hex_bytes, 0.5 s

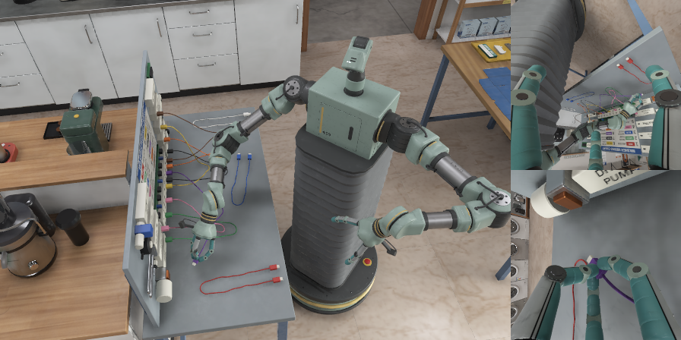R -276 1423 834, -31 72 -62, 32 69 65, 5, tips 0 -4 140, 14 3 144, -13 3 144. L 276 1206 771, -41 85 34, -22 27 -94, 142, tips 0 82 147, 71 -41 147, -71 -41 147. Base. Camera 1491, -3 74 67, 100 4 0

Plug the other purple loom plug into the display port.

97F86C247665A41A47E198007EF80E7F38037F380E8117F37FD7FB801800800800000800800800800800800800800800800800800
